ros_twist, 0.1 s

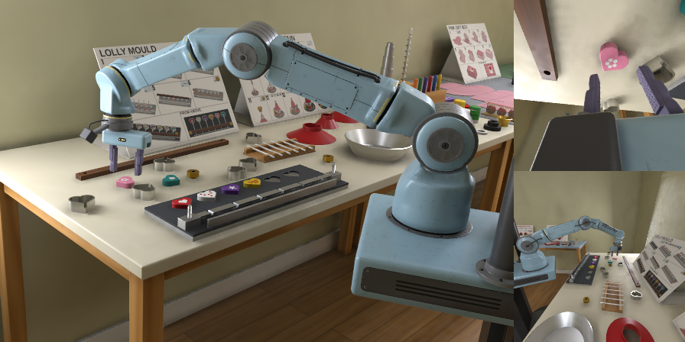R 755 -20 826, 0 9 -100, -100 1 0, 50. Base. Camera 145 1149 1303, 22 -91 -34, -96 -26 7

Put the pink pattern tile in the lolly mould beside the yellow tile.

twist: {linear: {x: -0.005, y: -0.001, z: -0.070}, angular: {x: 0.00, y: 0.00, z: 0.00}}
gripper: {position: 0.050}
cmd_vel: {linear: {x: 0.000, y: 0.000}, angular: {z: 0.00}}
